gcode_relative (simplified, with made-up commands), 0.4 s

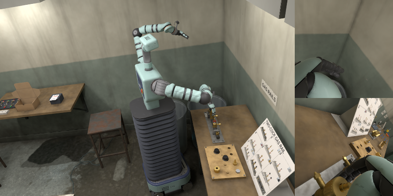R 422 -223 80, 0 0 -100, -1 -100 0, 39, tips 13 13 105, 17 65 105, 3 65 105. L 426 238 598, 65 -54 -53, -41 -84 36, 81, tips 13 10 103, 18 -89 104, 3 -89 105. Base. Camera -292 -1665 1287, 12 84 -53, 96 -24 -16

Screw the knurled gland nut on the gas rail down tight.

T1 G91 G1 X0.0 Y0.0 Z0.0 A0.0 B0.0 C0.0 S33.8
T1 M100 (thumb) 0.1 -2.2 0.1
T1 M100 (index) 0.0 -1.5 0.1
T1 M100 (middle) 0.0 -5.8 0.0
